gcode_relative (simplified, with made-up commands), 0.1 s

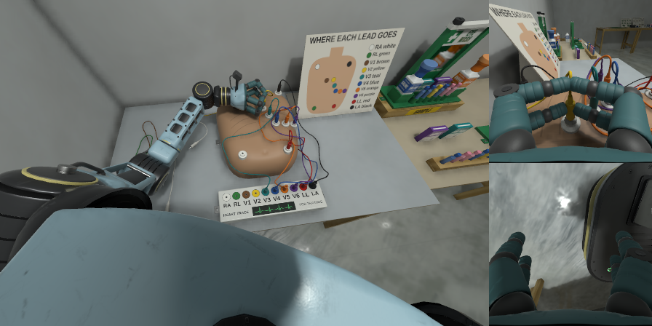R -52 -290 429, -5 0 -100, -5 100 0, 112, tips 19 -66 131, 19 66 131, -19 66 131, -19 -66 131. L 586 101 949, 38 -92 -7, -92 -38 -3, 0, tips 19 4 108, 19 -6 107, -19 -11 108, -19 10 107. Base. Head 20 62. Camera 111 21 1359, 44 16 -88, 33 -94 0

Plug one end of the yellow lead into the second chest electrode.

T2 G91 G1 X-0.3 Y0.1 Z-1.6 A0.0 B0.0 C0.0 S0.6
